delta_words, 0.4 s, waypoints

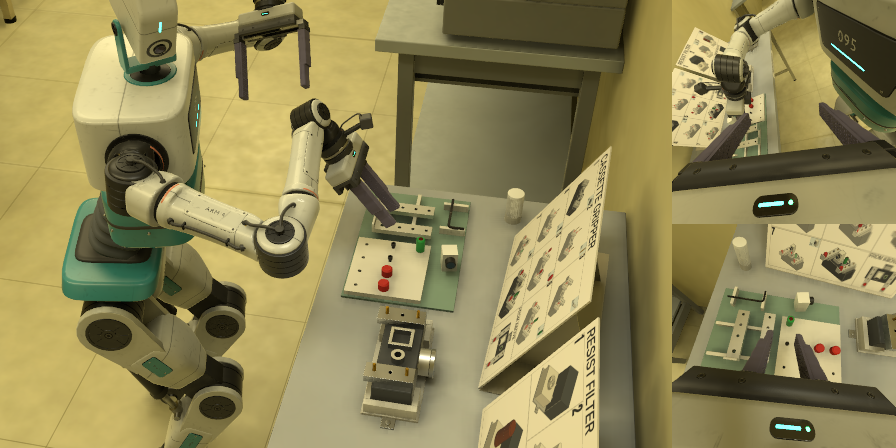R 88 1178 1408, 59 80 -13, -20 -1 -98, 40. L -144 1008 1607, 5 63 -77, -93 32 20, 128. Base. Camera 1269, -1 65 76, 100 2 0

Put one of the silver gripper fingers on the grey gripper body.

R right 24 down 33 away 97 cw 1 tipright 1 L right 0 tipaway 0
